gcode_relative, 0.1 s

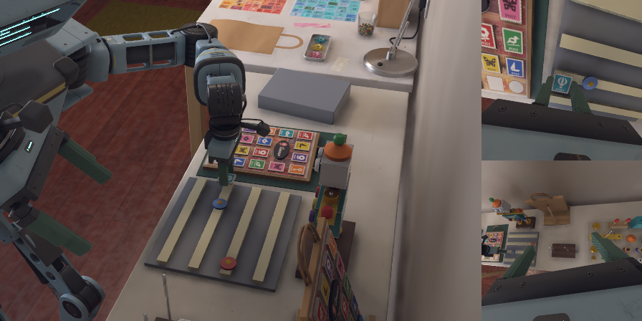R 610 -209 452, 54 36 -76, 50 -87 -5, 110. L 452 324 57, -1 1 -100, 29 -96 -1, 33. Base. Camera 1055 -569 951, -42 66 -62, 85 53 -1

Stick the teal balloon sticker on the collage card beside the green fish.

T2 G91 G1 X-10.1 Y14.1 Z2.8 A0.0 B-0.1 C0.6 S27.3
